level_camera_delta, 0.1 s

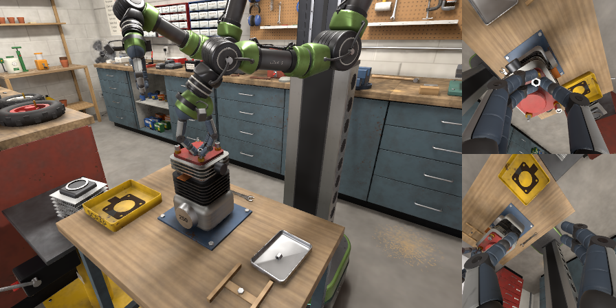R -281 164 834, 0 100 0, -28 0 96, 70, tips 0 -45 145, 12 43 147, -12 43 146. L -95 286 620, -1 100 0, -97 -1 -25, 1, tips 0 9 145, 12 -10 146, -12 -8 146. Base. Camera 549, -2 44 90, 100 4 0

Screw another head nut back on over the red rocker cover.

R500500500500500500501t500500500i500500500m500500500 L500502500500500500499t500494498i500506498m500505498 B500500500
